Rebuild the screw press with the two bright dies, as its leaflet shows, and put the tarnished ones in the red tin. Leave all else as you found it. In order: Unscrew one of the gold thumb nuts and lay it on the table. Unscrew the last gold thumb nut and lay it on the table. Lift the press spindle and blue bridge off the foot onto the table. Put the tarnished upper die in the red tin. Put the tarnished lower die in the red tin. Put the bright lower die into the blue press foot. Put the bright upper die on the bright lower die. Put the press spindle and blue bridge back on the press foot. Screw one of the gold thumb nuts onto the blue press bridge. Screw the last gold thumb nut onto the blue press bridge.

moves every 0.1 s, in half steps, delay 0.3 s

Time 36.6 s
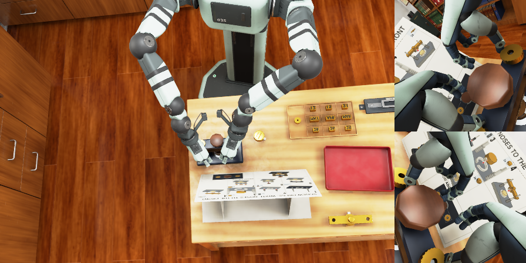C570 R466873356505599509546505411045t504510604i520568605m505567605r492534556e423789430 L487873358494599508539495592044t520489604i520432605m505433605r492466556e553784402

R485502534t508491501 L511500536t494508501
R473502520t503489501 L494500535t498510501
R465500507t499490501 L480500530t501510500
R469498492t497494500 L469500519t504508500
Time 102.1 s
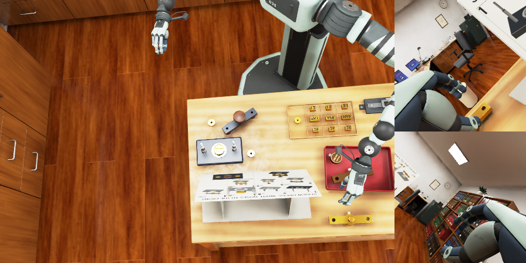C570 R423858463492567426479426436038t512514604i520565605m505565605r492534556e448804565 L589874315475595479511524596043t512488604i520433606m506434605r491466555e645815406

L525548446520486480500
L516540457515490483500
L509524474508494489500
hold
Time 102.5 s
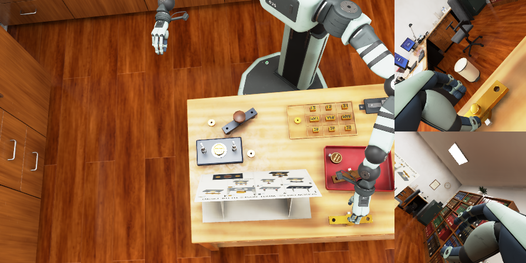C570 R423858462492567426479426436038t512514604i520565605m505565605r492534556e448804565 L597886301493600495502505600043t512488604i520433606m506434605r491466555e625805389

hold
hold
hold
hold
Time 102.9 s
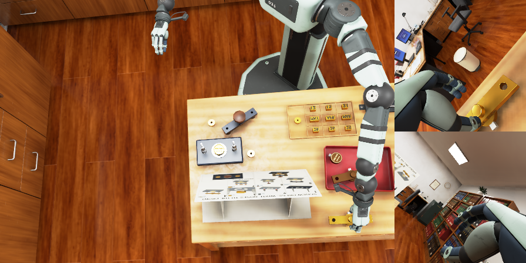C570 R423858462492567426479426436038t512514604i520565605m505565605r492534556e448804565 L599891296500600500499500600043t512488604i520433606m506434605r491466555e609808383

L498498503
hold
hold
L509514504500498500500
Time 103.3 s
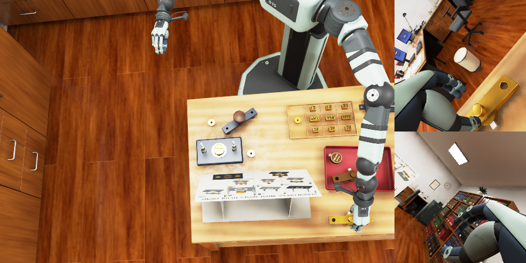C570 R423858463492567426479426436038t512514604i520565605m505565605r492534556e448804565 L599891297500600500499500600043t512488604i520433606m506434605r491466555e610808383

L511530506
L508532503
L503530502499500502500
L500526503
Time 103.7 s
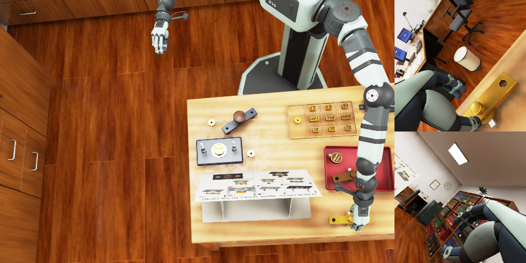C570 R423858463492567426479426436038t512514604i520565605m505565605r492534556e448804565 L600893297500600500498500600043t512488604i520433606m506434605r491466555e610809383

L500522503t500498500i500502500m500502500
L500514503t500495500i500505500m500505500
L500506503i500505500m500505500
Lt500495500i500506500m500505500
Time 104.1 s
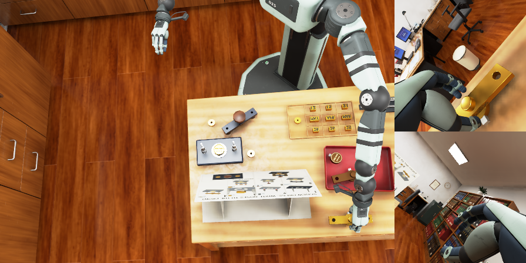C570 R423858462492567426479426436038t512514604i520565605m505565605r492534556e448804565 L600900297500600500498500600043t512488604i520433606m506434605r491466555e607814382

Lt500496500i500506500m500505500
Lt500496500i500506500m500505500
Lt500496500i500506500m500506500
Lt500499500i500502500m500501500
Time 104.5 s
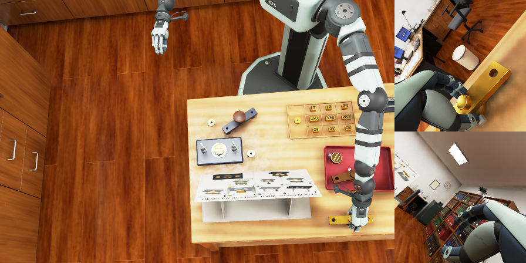C570 R423858462492567426479426436038t512514604i520565605m505565605r492534556e448804565 L600902297500600500498500600031t513483605i520439606m506439605r491466555e606816382

Lt501489498i499507498m499505498r500500499
Lt502477493i498512496m499510495r500500498
Lt503470489i498516495m499515494r500500497
Lt503472489
Lt503471489i498517495m499515494r500500498
Lr500500498
Lr500500498
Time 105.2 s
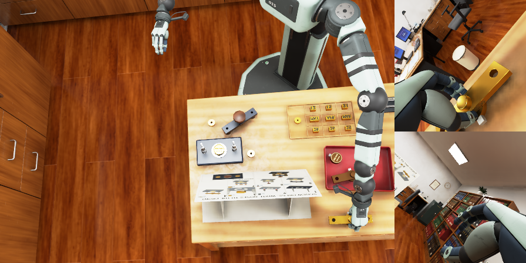C570 R423858462492567426479426436038t512514604i520565605m505565605r492534556e448804565 L600902297499600500498500600024t513480604i520443606m505443605r491466553e606816382

L502486504500502500500
L502466504500506500500m500515494r500499498
L500440507500514500500
L498416523500526500500
L495406541499532502500i498517494r500499498
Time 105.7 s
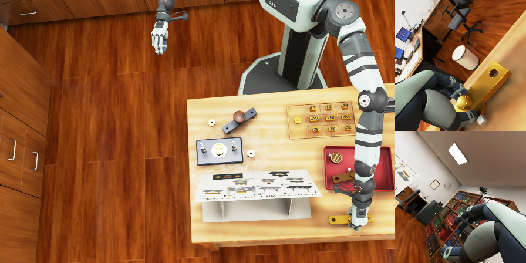C570 R423858462492567426479426436038t512514604i520565605m505565605r492534556e448804565 L600901297500600500499500600024t512480604i520443606m504443605r491466550e607815382

L490410557499534502500e590466544
L479416569500534500500
L469422576500532500500
L459430579500528500500
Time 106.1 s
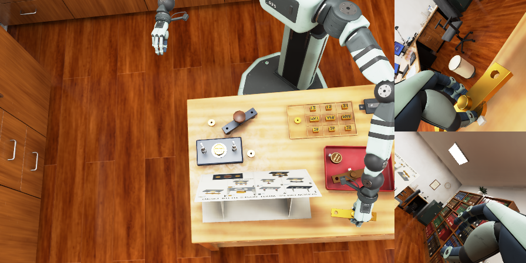C570 R423858462492567426479426436038t512514604i520565605m505565605r492534556e448804565 L600887301500600500515500599024t512480604i520443606m505443605r491465549e620804386

L451438580500522500500
L443442577500516500500
L437448575500512500500
L429454572500508500500
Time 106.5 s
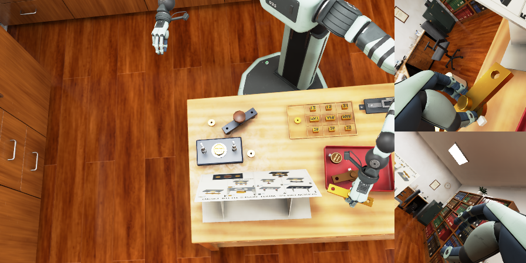C570 R423858462492567426479426436038t512514604i520565605m505565605r492534556e448805565 L594872317499600500538500593024t512480605i521443606m505443605r491465547e637808398

L423462567500504500500
L416468560
L411474556
L408478551500496500500
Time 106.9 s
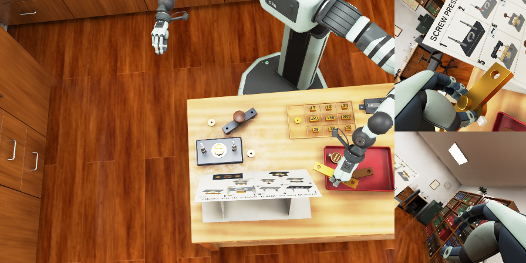C570 R423858462492567426479426436038t512514604i520565605m505565605r492534556e448805565 L580862333499600500547500588024t512480605i521444606m505443605r491465547e640813400

L406482547500492500500e427416461
L402486545502490501500e409420462
L400492541502488501500
L399494535500486500500
